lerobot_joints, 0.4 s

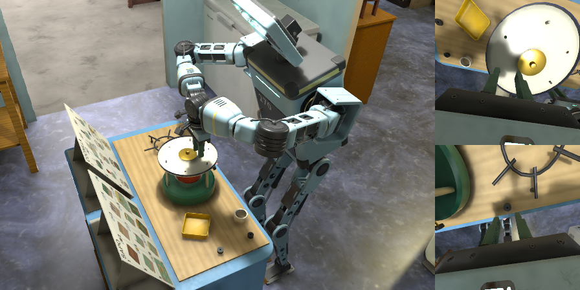R joints 98 48 -97 127 76 -83 81, 358 -183 103, 0 0 -100, 0 -100 0, 33. L joints 122 21 -100 97 -77 84 -106, 463 60 247, 0 0 -100, 0 -100 0, 33. Torso joints 473. Base. Camera 937 1118 1247, -36 -68 -64, -89 45 2
{"right_j1.pos": 97.7, "right_j2.pos": 47.8, "right_j3.pos": -97.0, "right_j4.pos": 127.2, "right_j5.pos": 75.9, "right_j6.pos": -82.7, "right_j7.pos": 80.8, "right_grip.pos": 30, "left_j1.pos": 122.2, "left_j2.pos": 21.5, "left_j3.pos": -99.6, "left_j4.pos": 97.2, "left_j5.pos": -77.1, "left_j6.pos": 84.4, "left_j7.pos": -106.0, "left_grip.pos": 30, "t1.pos": 473.0, "forward.pos": 0.0, "left.pos": 0.0, "turn_left.pos": 0.0}

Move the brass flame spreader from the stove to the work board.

{"right_j1.pos": 98.0, "right_j2.pos": 47.8, "right_j3.pos": -96.8, "right_j4.pos": 127.5, "right_j5.pos": 76.1, "right_j6.pos": -82.9, "right_j7.pos": 81.0, "right_grip.pos": 30, "left_j1.pos": 121.5, "left_j2.pos": 11.3, "left_j3.pos": -99.9, "left_j4.pos": 86.7, "left_j5.pos": -76.4, "left_j6.pos": 83.7, "left_j7.pos": -106.6, "left_grip.pos": 30, "t1.pos": 471.5, "forward.pos": 0.0, "left.pos": 0.0, "turn_left.pos": 0.0}
